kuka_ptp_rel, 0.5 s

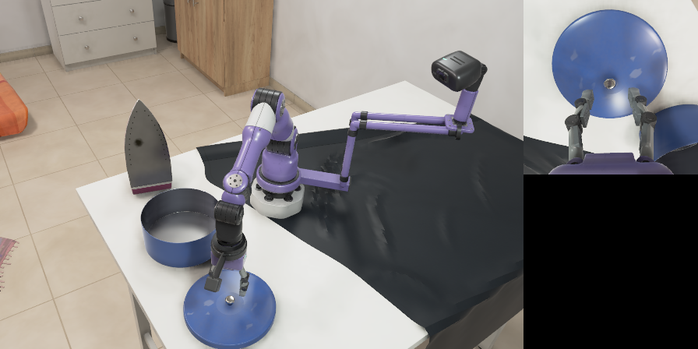R joints 5 35 84 0 61 -5, 381 -32 934, 0 0 -100, 0 -100 0, 47. Camera 988 140 1716, -78 -15 -61, -22 98 4

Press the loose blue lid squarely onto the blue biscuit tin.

PTP_REL {A1 -0.13, A2 3.96, A3 1.83, A4 0.00, A5 -5.69, A6 0.12}
GRIP(6.8)
